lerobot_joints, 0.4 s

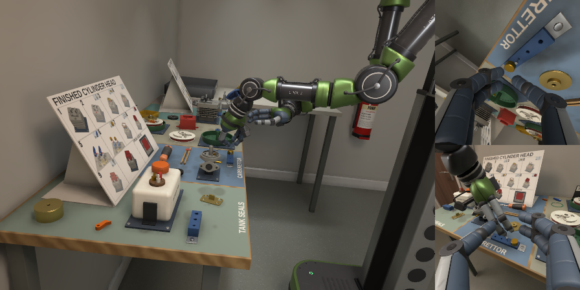R joints 2 -11 85 88 -70 -10, 522 -62 145, 87 48 -15, 49 -87 3, 33, tips 0 -26 145, 12 25 147, -12 24 147. L joints -17 18 68 -4 -56 -117, 599 -10 66, -4 -53 -85, 80 49 -34, 11, tips 0 15 145, 12 -14 147, -12 -14 147. Torso joints 796. Base. Camera 607 1033 426, 4 -94 -34, -99 -7 9
{"right_j1.pos": 1.9, "right_j2.pos": -11.4, "right_j3.pos": 85.2, "right_j4.pos": 87.5, "right_j5.pos": -69.9, "right_j6.pos": -10.4, "right_grip.pos": 26, "right_thumb_x.pos": 0.0, "right_thumb_y.pos": -25.6, "right_thumb_z.pos": 145.3, "right_index_x.pos": 11.5, "right_index_y.pos": 24.5, "right_index_z.pos": 147.0, "right_middle_x.pos": -11.5, "right_middle_y.pos": 24.3, "right_middle_z.pos": 146.9, "left_j1.pos": -17.4, "left_j2.pos": 18.2, "left_j3.pos": 67.6, "left_j4.pos": -3.9, "left_j5.pos": -56.3, "left_j6.pos": -116.7, "left_grip.pos": 9, "left_thumb_x.pos": 0.0, "left_thumb_y.pos": 15.0, "left_thumb_z.pos": 145.3, "left_index_x.pos": 11.5, "left_index_y.pos": -13.5, "left_index_z.pos": 146.8, "left_middle_x.pos": -11.5, "left_middle_y.pos": -13.5, "left_middle_z.pos": 146.5, "t1.pos": 795.7, "forward.pos": 0.0, "left.pos": 0.0, "turn_left.pos": 0.0}

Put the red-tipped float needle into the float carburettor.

{"right_j1.pos": 1.7, "right_j2.pos": -11.4, "right_j3.pos": 85.3, "right_j4.pos": 87.6, "right_j5.pos": -69.8, "right_j6.pos": -10.4, "right_grip.pos": 26, "right_thumb_x.pos": 0.0, "right_thumb_y.pos": -25.8, "right_thumb_z.pos": 145.4, "right_index_x.pos": 11.5, "right_index_y.pos": 24.5, "right_index_z.pos": 147.1, "right_middle_x.pos": -11.5, "right_middle_y.pos": 24.3, "right_middle_z.pos": 147.1, "left_j1.pos": -17.4, "left_j2.pos": 18.6, "left_j3.pos": 66.0, "left_j4.pos": -4.1, "left_j5.pos": -55.2, "left_j6.pos": -116.5, "left_grip.pos": 9, "left_thumb_x.pos": 0.0, "left_thumb_y.pos": 15.3, "left_thumb_z.pos": 145.4, "left_index_x.pos": 11.5, "left_index_y.pos": -13.6, "left_index_z.pos": 147.1, "left_middle_x.pos": -11.5, "left_middle_y.pos": -13.5, "left_middle_z.pos": 146.7, "t1.pos": 795.7, "forward.pos": 0.0, "left.pos": 0.0, "turn_left.pos": 0.0}
